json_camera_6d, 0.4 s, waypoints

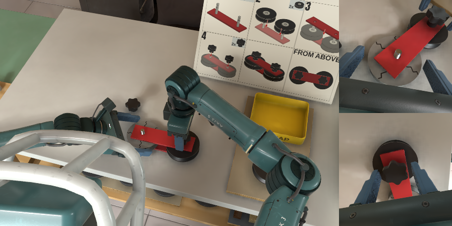R 35 60 1027, 3 60 80, -27 77 -57, 55. L -79 61 1076, 80 11 59, 32 76 -57, 106. Camera 922, -3 -60 -80
{"right": {"position": [0.035, 0.060, 1.027], "rotation": [0.961, 0.203, -0.187, -0.275, 0.774, -0.571], "gripper": 0.055}, "left": {"position": [-0.079, 0.061, 1.076], "rotation": [0.511, -0.644, -0.569, 0.320, 0.757, -0.570], "gripper": 0.106}}

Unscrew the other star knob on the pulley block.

{"right": {"position": [0.034, 0.064, 1.033], "rotation": [0.961, 0.203, -0.185, -0.274, 0.775, -0.570], "gripper": 0.055}, "left": {"position": [-0.070, 0.063, 1.083], "rotation": [0.511, -0.644, -0.569, 0.321, 0.758, -0.568], "gripper": 0.106}}
